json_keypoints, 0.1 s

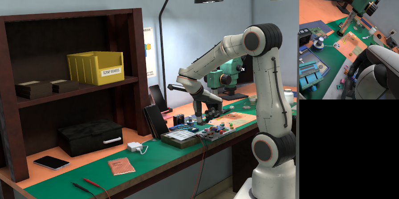R 440 -325 49, -2 -5 -100, -20 -98 5, 2, tips 24 49 154, 26 84 157, 8 62 106, -14 57 94, -30 56 84. Camera -201 1183 560, 52 -83 -22, -86 -51 -8
{"arm": {"points": [441.9, -319.0, 168.9, 441.7, -314.2, 48.5, 437.4, -335.8, 49.6], "thumb": [24.1, 49.3, 154.3], "index": [26.0, 83.6, 156.5], "middle": [7.9, 61.7, 105.9], "ring": [-14.3, 57.0, 94.1], "little": [-29.9, 55.6, 84.4]}}

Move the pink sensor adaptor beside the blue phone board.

{"arm": {"points": [438.9, -322.4, 169.6, 439.1, -318.2, 49.1, 438.3, -339.8, 50.3], "thumb": [24.2, 49.8, 154.7], "index": [26.4, 83.7, 156.6], "middle": [8.1, 61.7, 105.9], "ring": [-14.4, 57.0, 94.4], "little": [-29.5, 55.6, 84.3]}}
